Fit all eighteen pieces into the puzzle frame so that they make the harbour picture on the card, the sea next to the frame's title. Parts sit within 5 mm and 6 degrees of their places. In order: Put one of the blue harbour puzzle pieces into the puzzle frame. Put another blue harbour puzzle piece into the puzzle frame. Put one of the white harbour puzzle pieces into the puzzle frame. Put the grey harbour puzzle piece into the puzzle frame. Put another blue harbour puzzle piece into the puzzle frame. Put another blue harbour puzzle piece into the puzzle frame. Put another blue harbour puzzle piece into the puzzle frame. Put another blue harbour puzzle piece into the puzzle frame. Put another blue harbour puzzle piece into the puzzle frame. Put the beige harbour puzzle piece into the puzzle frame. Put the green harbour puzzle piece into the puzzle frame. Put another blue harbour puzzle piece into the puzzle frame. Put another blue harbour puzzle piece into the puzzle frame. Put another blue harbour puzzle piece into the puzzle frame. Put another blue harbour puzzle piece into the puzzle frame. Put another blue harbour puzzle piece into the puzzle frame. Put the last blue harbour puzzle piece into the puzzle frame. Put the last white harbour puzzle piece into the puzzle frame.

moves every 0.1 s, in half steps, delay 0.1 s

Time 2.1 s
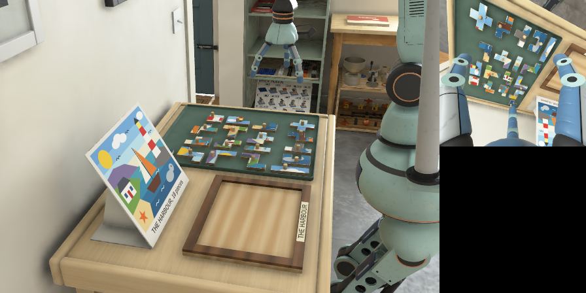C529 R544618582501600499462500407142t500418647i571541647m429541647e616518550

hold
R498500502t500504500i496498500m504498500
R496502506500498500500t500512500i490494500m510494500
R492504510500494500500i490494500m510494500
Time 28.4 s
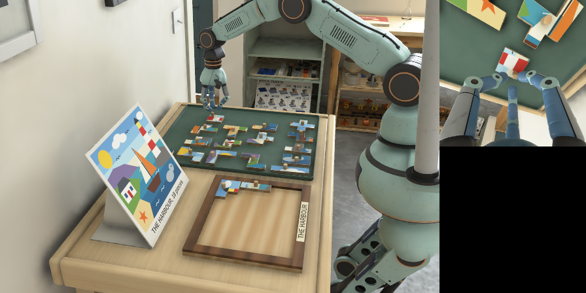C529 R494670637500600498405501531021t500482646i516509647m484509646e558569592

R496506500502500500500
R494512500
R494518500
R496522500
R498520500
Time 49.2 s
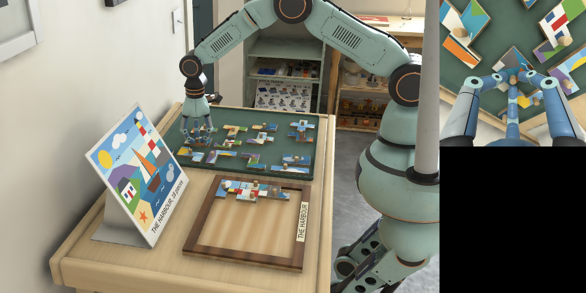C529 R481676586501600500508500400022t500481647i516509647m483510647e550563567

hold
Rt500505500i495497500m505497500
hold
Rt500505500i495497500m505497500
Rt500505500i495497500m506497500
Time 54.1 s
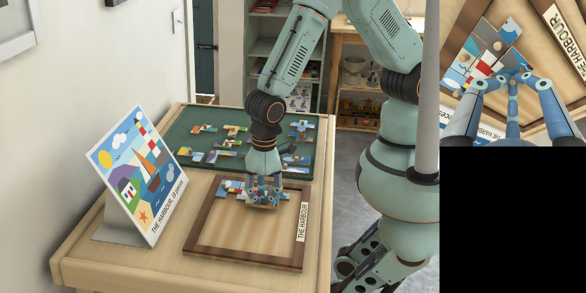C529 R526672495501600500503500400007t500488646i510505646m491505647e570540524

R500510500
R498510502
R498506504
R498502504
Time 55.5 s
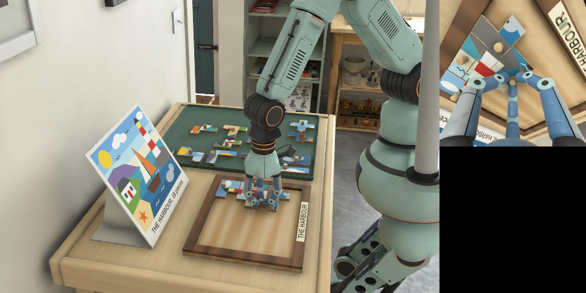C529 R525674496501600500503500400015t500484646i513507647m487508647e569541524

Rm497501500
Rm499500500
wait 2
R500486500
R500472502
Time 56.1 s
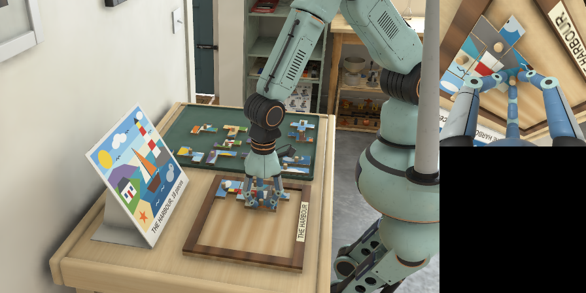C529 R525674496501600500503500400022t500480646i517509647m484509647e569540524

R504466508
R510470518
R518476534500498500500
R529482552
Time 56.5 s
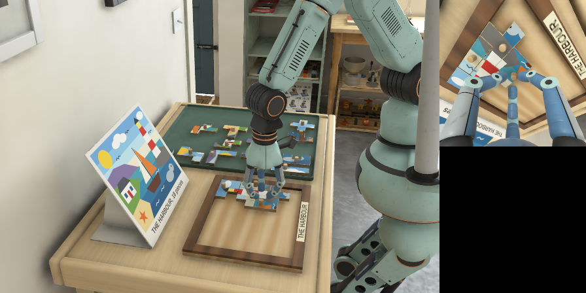C529 R526667498501600500503500400022t500480646i517509647m484509647e573537526

R539490572500498500500
R549498587500498500500
R551500595500498500500
R551500593502498500500
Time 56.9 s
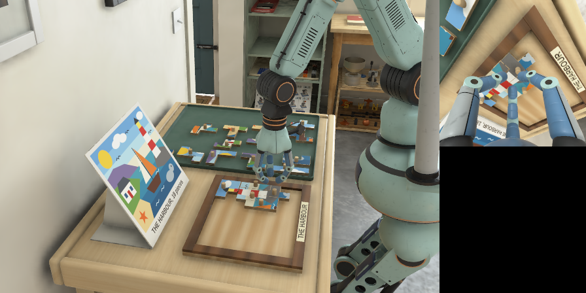C529 R535665513501600500505499400022t500481646i517509647m484509647e579531535

R551500593502498500500
R551500593502498500500
R551500595502498500500
R551502593502498498500
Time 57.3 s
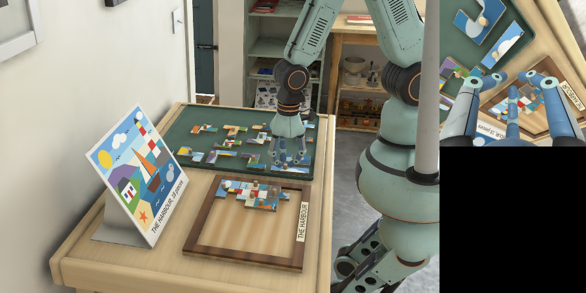C529 R546665533500600499506499400022t500481646i517509647m484509647e587526544

R543506580502498498500
R533510562502498500500
R520512540
R512516526
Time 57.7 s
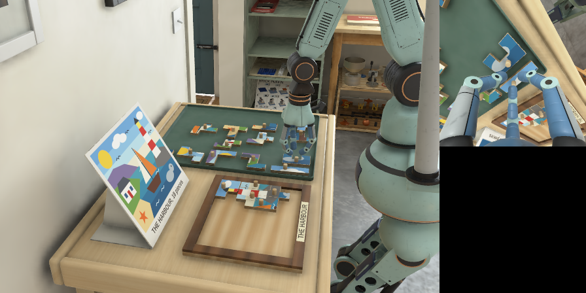C529 R555666550500600499508499400022t500481646i517509647m484509647e592524551

R506516512
R500512504
R500506500
R500502500
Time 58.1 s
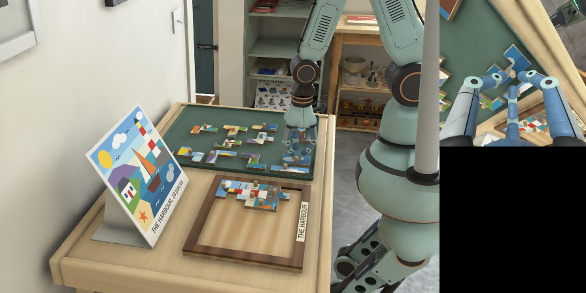C529 R557669554500600500508500400022t500481646i517509647m484509647e589525552

hold
hold
R498512500
R498524498
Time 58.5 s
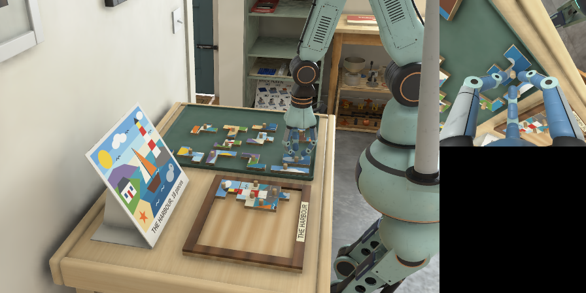C529 R557670554500600500508500400022t500481646i517509647m484509647e588526552

R498528498
R500524498500498500500
R502514500
R500504500500500500500
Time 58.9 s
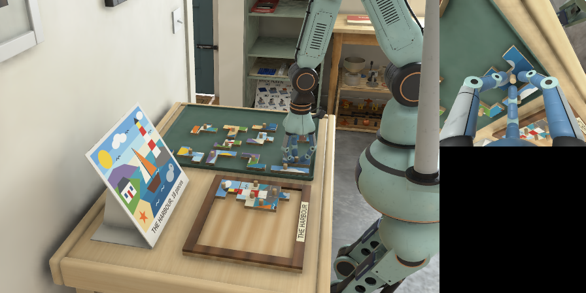C529 R557675553501600500508500400022t500481646i517509647m484509647e583529553

hold
Rt500505500i495498500m505497500
hold
Rt500505500i495497500m505497500
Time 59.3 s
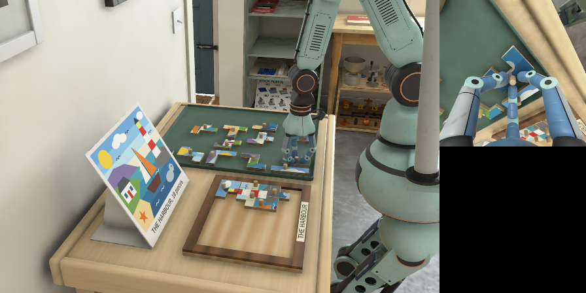C529 R557675553501600500508500400016t500484646i514508647m486508647e582529553

Rt500505500i495497500m505497500
Rt500505500i495497500m505497500
Rt500501500i499499499m505497499
Rt500502498i496497497m504498497
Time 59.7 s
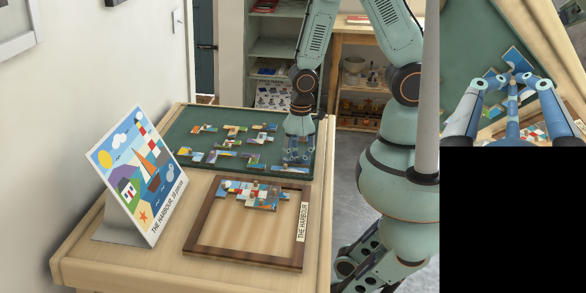C529 R557675553501600500508500400009t500487647i511506648m490506648e582529553

Rt500506496i491495494m508495494
Rt500508496i489494494m509495494
Rt500506497i491495496m507496496
hold
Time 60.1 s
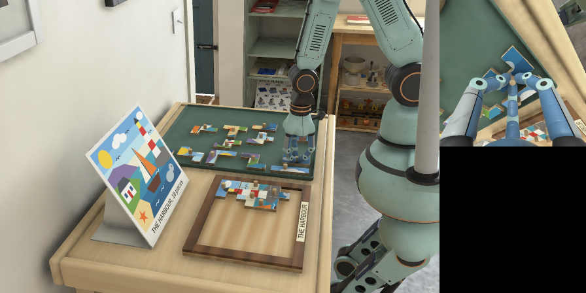C529 R557675553501600500508500400007t500487646i510506647m491505646e582529553

Rt500506497
Ri491495495m508496496
Rt500507497
hold
R500498500i491494495m509495495
R500484500
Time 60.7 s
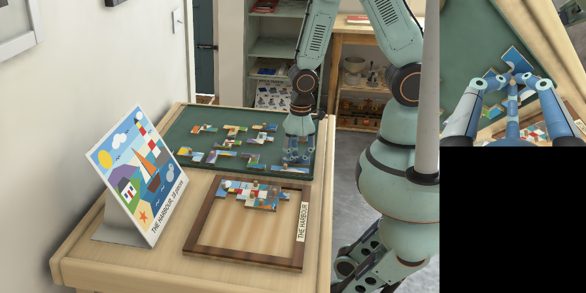C529 R557675553501600500508500400007t500488646i510506647m490505647e582529553

R500468500
R500460494500494500500i490494494
R498456484500486500500t500508496
R494462470498474500500
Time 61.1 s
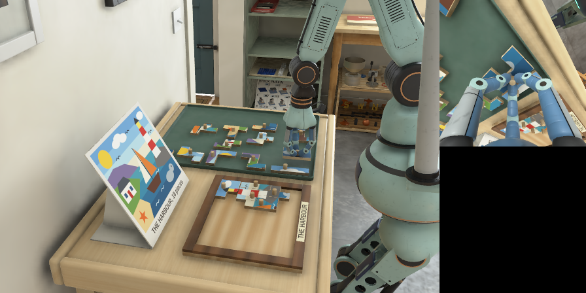C529 R557668552501600500511500401007t500488646i510506647m491505646e589526552

R492470456498460500500m510494494
R489484440500446500500i489493494
R489496426500434500500
R489500420498430500500
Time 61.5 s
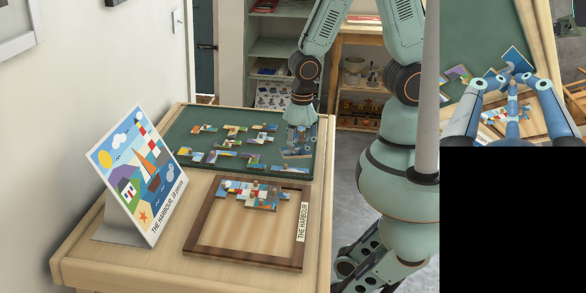C529 R555663542500600500544500410007t500488646i510506647m491505646e595523548

R487500420498430500500
R487500418500428500500
R487502418500428500500
R487500420498428500500
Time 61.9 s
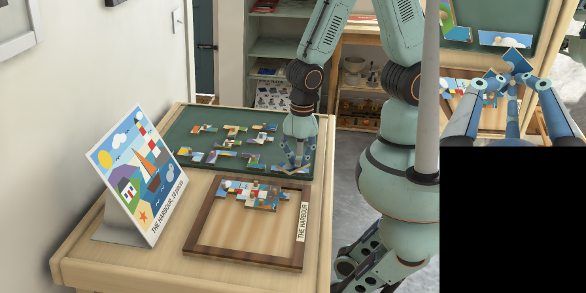C529 R552663524501600501584500446007t500488646i510506647m491505646e592524542

R487500422498432500500
R489504434498442500500
R493508448498454498500
R494512466498468500500
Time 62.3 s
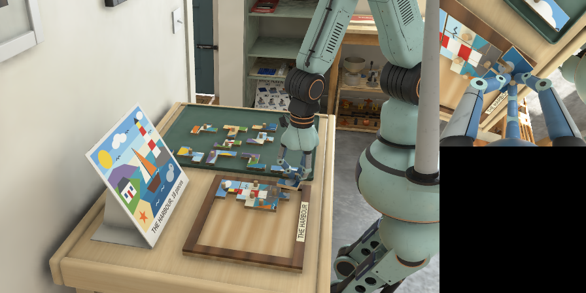C529 R550664507501600501600499495007t500488646i510506647m491505646e587527533

R496516480498482500500
R500522490498492500500
R500524496
R500522500
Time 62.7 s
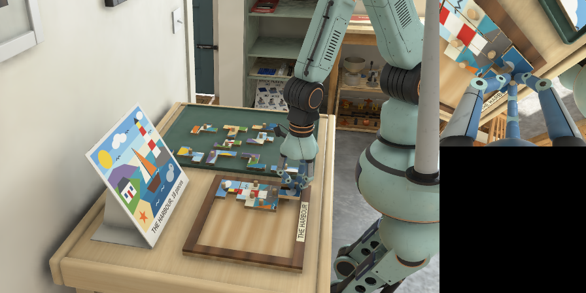C529 R549668504501600500600499504007t500488646i510506647m491505646e584529531

R500518500
hold
hold
hold
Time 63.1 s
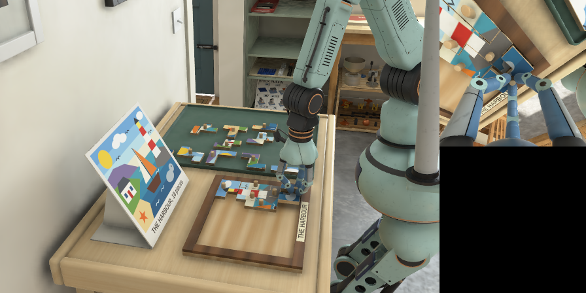C529 R549671504501600500600499503007t500488646i510506647m491505646e581531529

R500502502502498500500
R502502502
R502504502502498498500
R500508500
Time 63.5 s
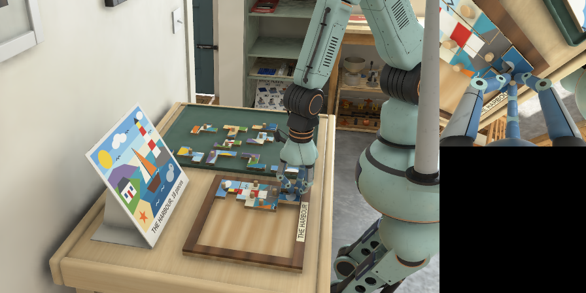C529 R549671505501600501600499504007t500488646i510506647m491505646e581531529

R500512500
R500512500
R500510500
R500506500
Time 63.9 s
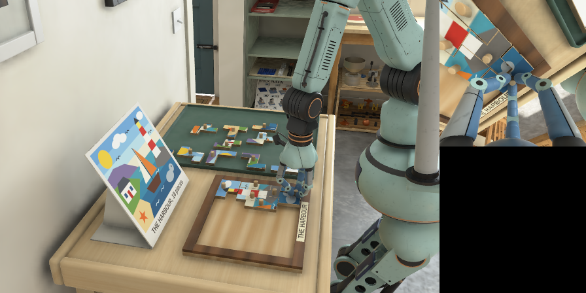C529 R549674505502600501600498505007t500488646i510506647m491505646e579533528

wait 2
Rt500506497i492494495m508496496
Rt500502499i497498499m503499499
Rt500499500i501501500m499501500
Rt500497500i503502500m497502500
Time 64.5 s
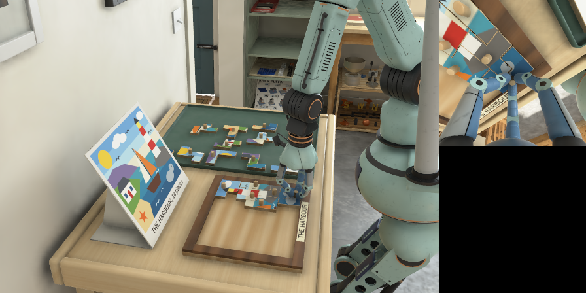C529 R549674505502600501600498505008t500487646i510506647m490505647e578533528

Rt500495500i504503500m496502500
Rt500494500i506504500m494504500
Rt500497500i504502500
Rm497502500
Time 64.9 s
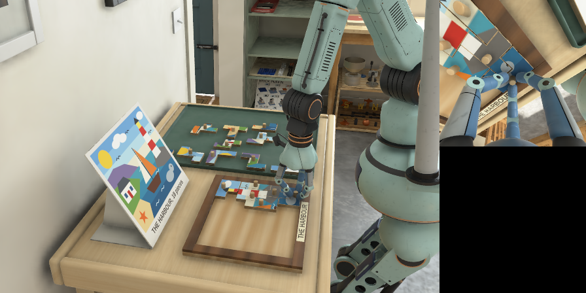C529 R549674505502600501600498505017t500482646i514508647m486507647e578533528

hold
hold
R500486500
R500472502500502502500
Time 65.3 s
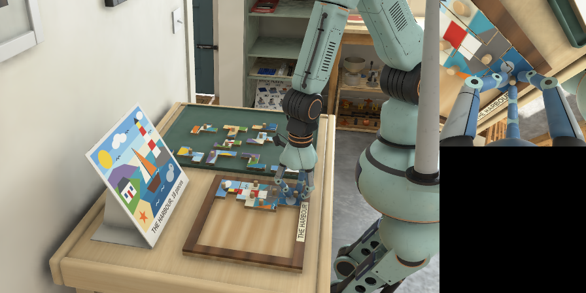C529 R549673505502600501600498505022t500481646i516509647m484509647e578533528

R494466506500508502500
R482468512500516502500
R464476524500530502500
R446484537500546502500
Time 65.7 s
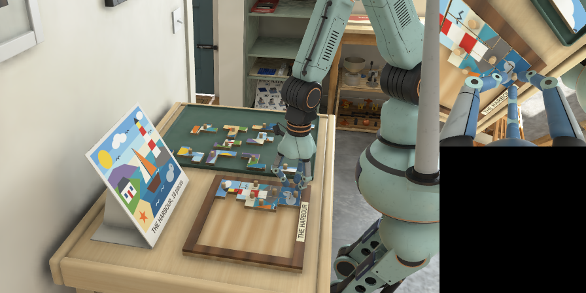C529 R545666508500600501600500492022t500481646i516509647m483509647e583529532

R427492549500566502500
R411498559500580502500
R405500565500584502500
R405500567502586500500
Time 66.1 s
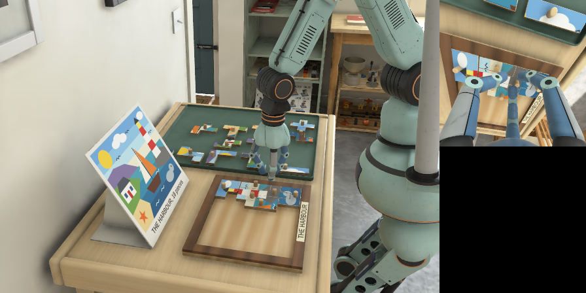C529 R530665518500600501585501447022t500481646i516509647m483509647e579531536

R405500565502586500500
R405500563500586502500
R407500565500586502500
R407500565502586500500
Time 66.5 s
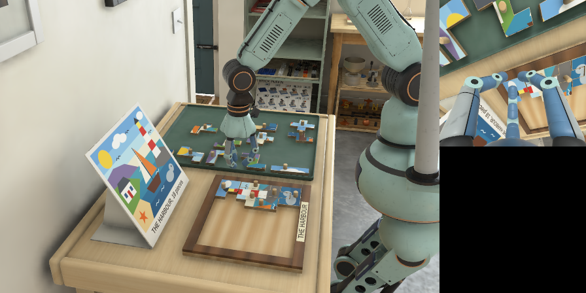C529 R509665532501600501534500406022t500481646i516509647m483509647e569538541

R405500565502584500500
R405500563500584502500
R405500565500586502500
R405500565502586502500
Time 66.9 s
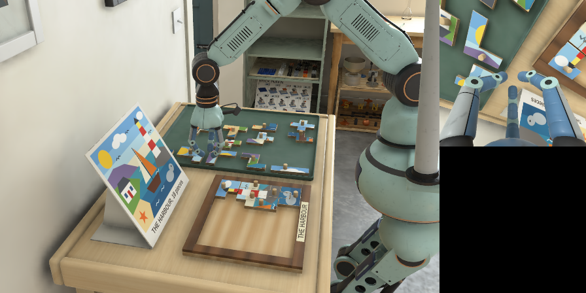C529 R488665547502600500470501404022t500481646i516509647m483509647e558548547

R405500565502586502500
R407500563500586502500
R405500565500586502500
R407502563500584502500
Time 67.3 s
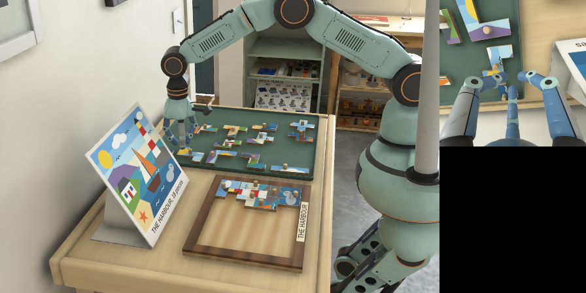C529 R468665561503600500418502443022t500481646i516509647m483509647e547564554

R419506555500572502500
R436510541502556504500
R456516526502538504500
R474520514500522502500
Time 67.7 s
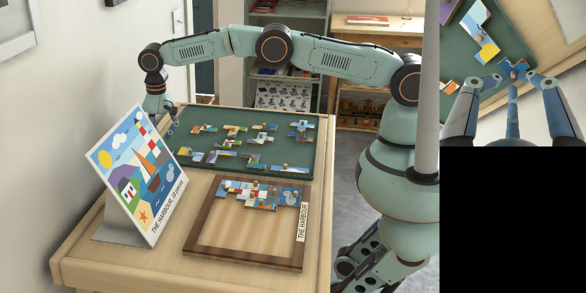C529 R452666572502600499401502489022t500481646i516509647m483509647e537590559

R488520506e490594502
R496516502e498552500
R498508500
hold
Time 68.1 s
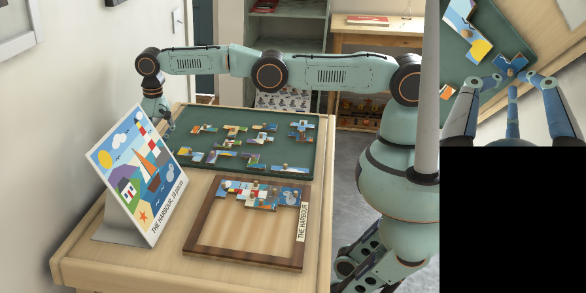C529 R450670573502600499400502495022t500481646i516509647m483509647e535609560

hold
hold
R500506500e502460500
R506512498500502502500e504422500
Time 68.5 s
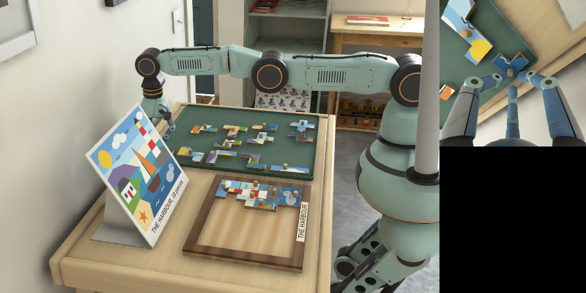C529 R450671573502600499400502495022t500481646i516509647m483509647e535606560

R508516498e506436500
R508522498e504474500
R500516500
R498518500
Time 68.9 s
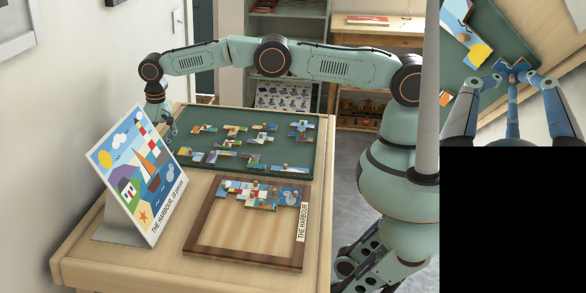C529 R451675573500600499400500496022t500481646i516509647m483509647e536598560

hold
hold
Rt500504500i495497500m505498500
hold
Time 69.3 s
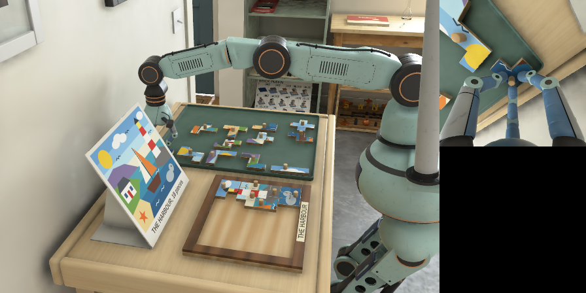C529 R451676573501600499400501496020t500482646i516509647m484509647e536599560

Rt500504500i495497500m505497500
Rt500504500i495497499m505497499
Rt500504501i495497500m505497500
Rt500505500i495497500m502498500
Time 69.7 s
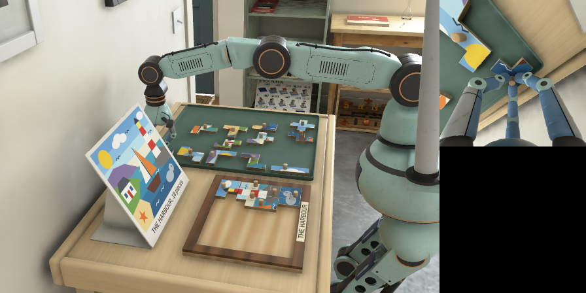C529 R451676573501600499400500496009t500486647i510506647m489507647e536599560

Rt500502499i496498498m503498498
Rt500505496i492496494m508495494
Rt500508494i489494491m512493492
Ri489494493
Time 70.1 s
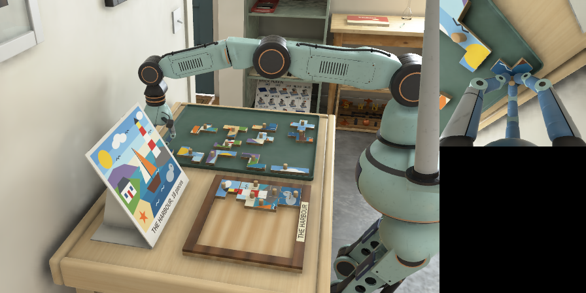C529 R451676573501600499400501496007t500487647i509505647m490506646e536599560

Rt500508496i490495494m510494494
hold
hold
R500484500502500500500
